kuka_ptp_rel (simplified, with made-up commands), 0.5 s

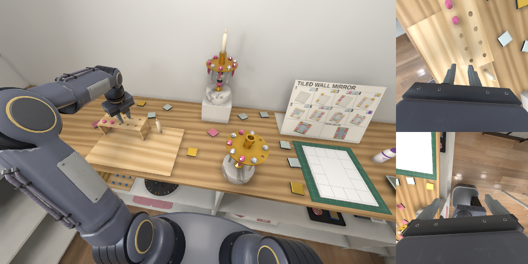R joints -3 -32 -27 87 -35 110 41, 117 -484 1192, 0 0 -100, -98 -21 0, 110. L joints 9 18 -6 83 -28 67 53, 485 418 1037, 10 18 -98, 87 -50 0, 29. Torso joints 493. Base. Head 8 49. Camera 48 11 1504, 65 9 -75, 14 -99 0

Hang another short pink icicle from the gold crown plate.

R: PTP_REL {A1 -0.01, A2 -0.01, A3 -0.03, A4 -0.05, A5 -0.01, A6 0.03, A7 -0.05}
L: PTP_REL {A1 10.95, A2 12.86, A3 -2.16, A4 -19.82, A5 2.45, A6 0.86, A7 -1.09}
